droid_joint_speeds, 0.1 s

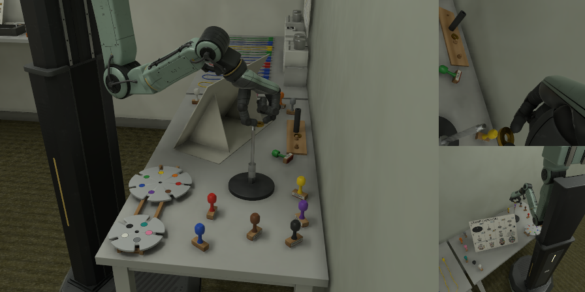R joints 2 -2 123 24 -89 -57, 520 68 225, 22 -14 -97, 55 83 1, 9, tips 23 36 129, 24 74 131, 8 54 77, -13 52 68. Torso joints 798. Base. Camera 956 -896 728, -45 76 -47, 86 51 0

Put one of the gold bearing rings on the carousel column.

[0.00, 0.00, 0.00, 0.00, 0.00, 0.00, 1.00, 0.000, 0.000, 0.000, 0.000, 0.000, 0.000, 0.000, -0.004, 0.011, 0.000, -0.001, 0.010, 0.000, 0.000, 0.000, 0.00]
